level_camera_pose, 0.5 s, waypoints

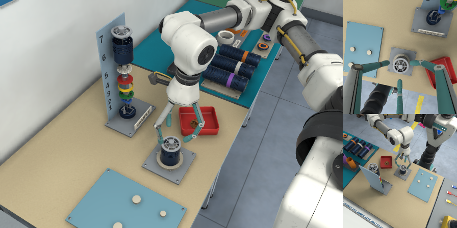R 39 652 545, -12 99 -3, 73 11 68, 68, tips 0 -41 199, 35 20 199, -34 20 199. Camera 785, 4 72 69, 100 -6 0
R510663386488599497573511568068t500500500i500500500m500500500

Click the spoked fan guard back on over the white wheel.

R512650387452586486562545564089t500490500i509505500m489506500
